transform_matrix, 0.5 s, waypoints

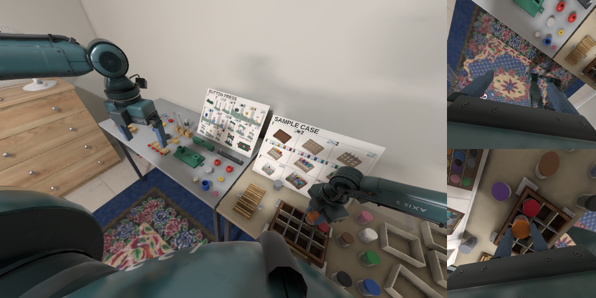R 421 -225 869, -1 0 -100, -90 -43 1, 35. L 373 338 1128, 0 0 -100, 0 -100 0, 110. Base. Head 16 43. Camera 109 23 1406, 71 20 -68, 28 -96 0
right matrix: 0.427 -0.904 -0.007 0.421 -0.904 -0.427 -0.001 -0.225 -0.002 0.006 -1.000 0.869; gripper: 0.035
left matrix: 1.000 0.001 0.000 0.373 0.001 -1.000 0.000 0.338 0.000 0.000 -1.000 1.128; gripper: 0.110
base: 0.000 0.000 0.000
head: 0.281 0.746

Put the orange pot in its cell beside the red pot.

right matrix: 0.427 -0.904 -0.007 0.421 -0.904 -0.427 -0.001 -0.224 -0.002 0.007 -1.000 0.840; gripper: 0.000
